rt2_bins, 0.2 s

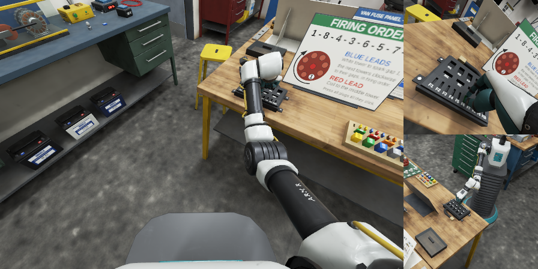R 690 -290 59, 5 -4 -100, 81 -58 6, 0, tips 15 38 125, 16 55 126, 6 43 74, -10 40 66, -22 39 60. Base. Camera 101 -3 531, 59 -1 -81, -1 -100 0

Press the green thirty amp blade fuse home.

0 127 128 123 128 128 128 255 128 128 128 127 129 128 128 128 128 128 128 128 128 128 128 128 128 128
